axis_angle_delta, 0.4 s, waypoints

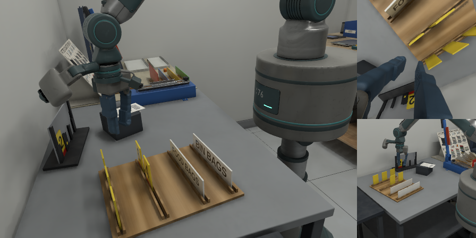R 697 99 133, 5 0 -100, 76 65 4, 26. Base. Camera 700 734 437, -25 -87 -43, -95 30 -7

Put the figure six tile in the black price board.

position: -3.5 2.9 -0.7; rotation: 0.04 0.08 -1.00 30.4
base: 0.0 0.0 0.0
